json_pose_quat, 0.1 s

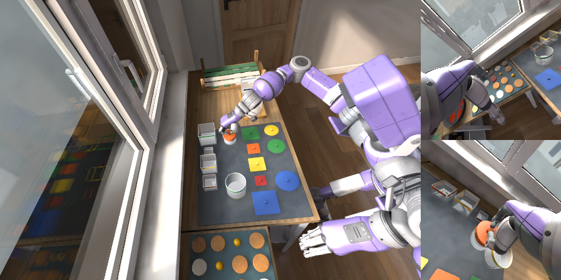R 607 -283 131, 4 0 -100, 100 0 4, 3, tips 17 34 107, 18 59 109, 7 45 62, -10 43 56. L 407 271 338, 0 0 -100, -100 0 0, 96, tips 15 12 123, 21 -106 124, 4 -106 125, -13 -107 122. Base. Camera 626 380 915, 8 -63 -77, -99 5 -13
{"right": {"position": [0.607, -0.283, 0.131], "rotation": [0.014, 0.705, 0.709, 0.015], "gripper": 0.003, "thumb": [0.017, 0.034, 0.107], "index": [0.018, 0.059, 0.109], "middle": [0.007, 0.045, 0.062], "ring": [-0.010, 0.043, 0.056]}, "left": {"position": [0.407, 0.271, 0.338], "rotation": [0.001, 0.708, -0.706, 0.000], "gripper": 0.096, "thumb": [0.015, 0.012, 0.123], "index": [0.021, -0.106, 0.124], "middle": [0.004, -0.106, 0.125], "ring": [-0.013, -0.107, 0.122]}, "base": [0.000, 0.000, 0.000]}

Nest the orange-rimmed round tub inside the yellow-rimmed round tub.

{"right": {"position": [0.607, -0.329, 0.140], "rotation": [0.015, 0.706, 0.708, 0.014], "gripper": 0.000, "thumb": [0.018, 0.040, 0.103], "index": [0.019, 0.053, 0.105], "ring": [-0.010, 0.043, 0.057]}}
